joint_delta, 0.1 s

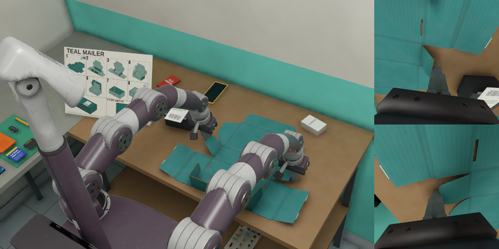R joints 0 83 9 37 -2 40 0, 657 -190 23, 20 -3 -98, -3 100 -3, 0. L joints -2 72 9 52 -5 35 8, 644 176 66, 21 4 -98, -4 100 3, 0. Torso joints 780. Base. Camera -349 -567 1311, 56 47 -69, 56 -82 -11

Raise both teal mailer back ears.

R500501500499500500500501 L477506496491496509527500 B500500500
